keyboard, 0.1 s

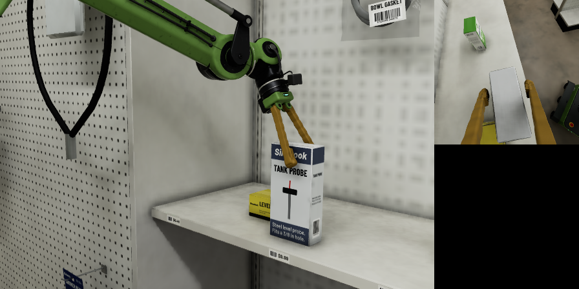R 191 184 1008, 35 87 -35, -71 0 -71, 80. Camera 373, 0 15 99, 100 0 0

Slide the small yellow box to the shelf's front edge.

> a5 r11 w7 z16
